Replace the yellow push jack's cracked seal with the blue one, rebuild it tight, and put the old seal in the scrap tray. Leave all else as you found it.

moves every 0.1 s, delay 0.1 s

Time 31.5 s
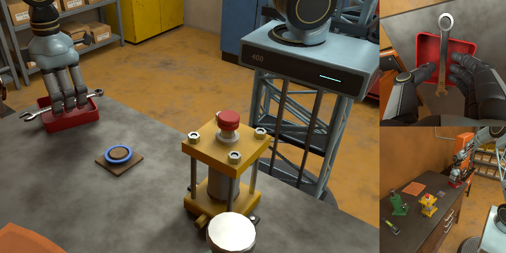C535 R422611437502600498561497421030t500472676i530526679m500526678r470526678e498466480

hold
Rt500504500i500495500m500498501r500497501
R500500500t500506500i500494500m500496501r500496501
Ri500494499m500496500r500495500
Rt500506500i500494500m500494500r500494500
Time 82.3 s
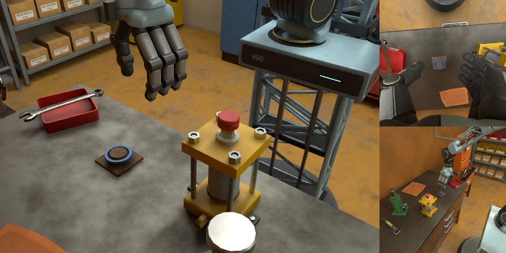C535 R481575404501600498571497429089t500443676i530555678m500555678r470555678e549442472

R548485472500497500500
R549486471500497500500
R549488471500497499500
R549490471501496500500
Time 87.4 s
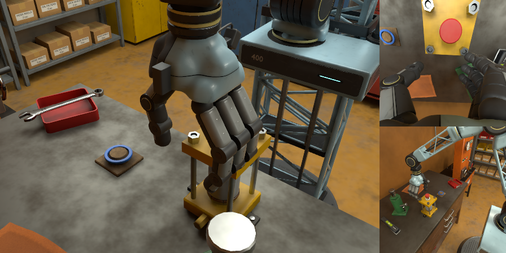C535 R503576350500600500578500438090t500442676i530561678m500555678r470555678e539453444

R535499546i500493500
R534501546i500498500
R534501545
R534501547
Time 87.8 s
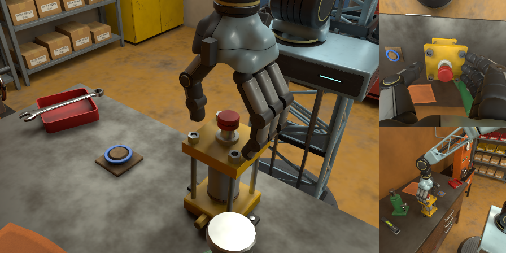C535 R517576367500600499578500438091t500442676i530560678m500556678r470557678e550445458

R532500541
R524500518
R511501492
R490501466
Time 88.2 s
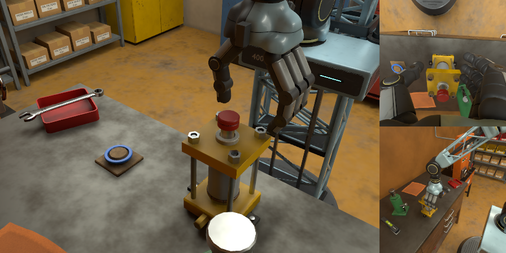C535 R528576379499600499578500438090t500442676i530555678m500556678r470557678e560441469

R473501456
R464500454
R462501450
R462501451
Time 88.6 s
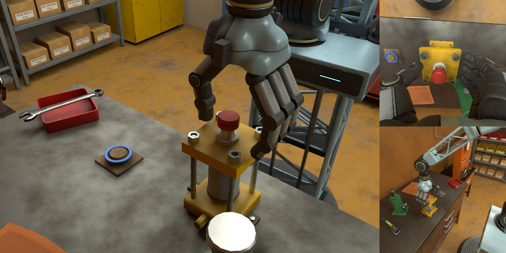C535 R518576361500600501578501438091t500441676i530555678m500555678r470556678e550446457

R463500457
R467500469t500505500
R475502490t500503500
R496498517t500501500
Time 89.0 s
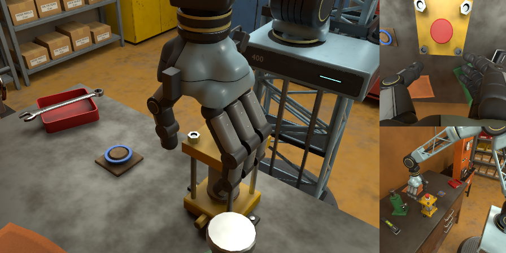C535 R503577346500600501579501438091t500442676i530555678m500555678r470555678e539454443

R519498534
R534499543
R535499546i500493500
R533500546i500498500
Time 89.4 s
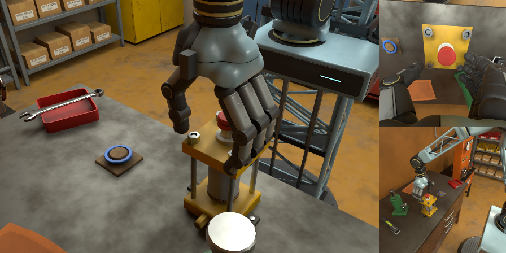C535 R511576359500600500578500438094t500442676i530556678m500559678r470555678e544449451

R534500545
R535501547
R533500541
R523500518
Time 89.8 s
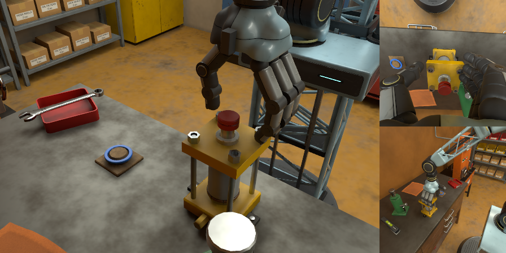C535 R524576376499600499578500438093t500442676i530556678m500558678r470559678e556442465

R510501492
R489501467
R473501456
R464500453
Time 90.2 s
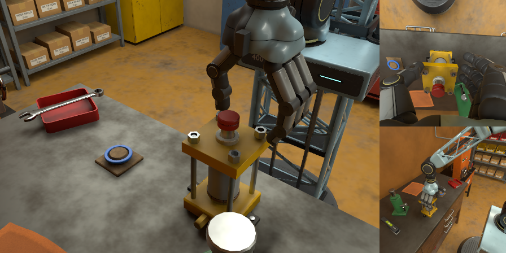C535 R525576371500600500579501438091t500441676i530555678m500555678r470556678e557442465

R462501450
R463501451
R463499457
R467500469t500505500
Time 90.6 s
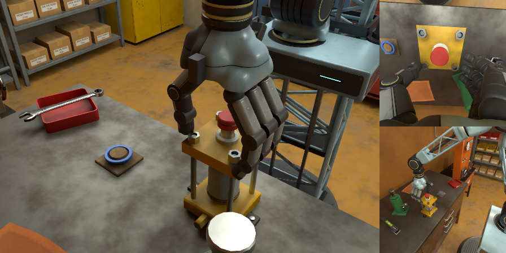C535 R510576352500600501578501438094t500438676i530555678m500555678r470555678e544450449

R474502490
R496498517
R519498534
R534499543
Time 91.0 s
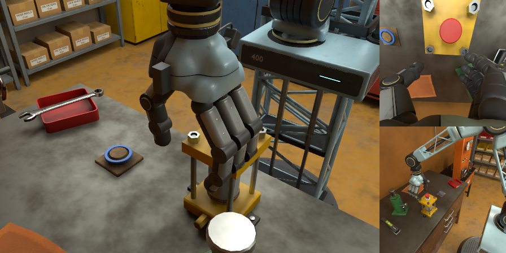C535 R503576350500600500578500438090t500442675i530561678m500555678r470555678e538454445

R535499546i500493500
R534500546i500498500
R532500543
R522501531r500495500
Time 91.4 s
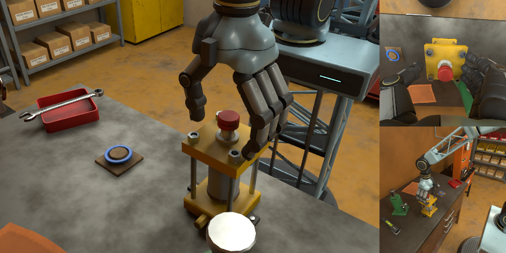C535 R517576367500600499578500438090t500442675i530560678m500556678r470558678e549445458

Rr500499500
hold
Rm500492501
R502500505m500490501
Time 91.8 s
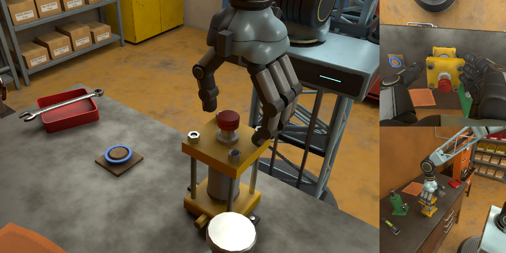C535 R521576372500600500579500438096t500442675i530555678m500562677r470555678e554443463

R513501518m500489501
R523501529m500488500
R522499516m500492500
R510499492m500501500r500493500
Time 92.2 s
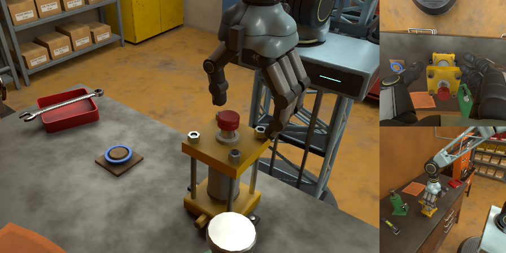C535 R527576379500600500579500438086t500442675i530555678m500551678r470560678e558441468

R489501467m500505500r500497500
R473501456
R464500454
R462501450
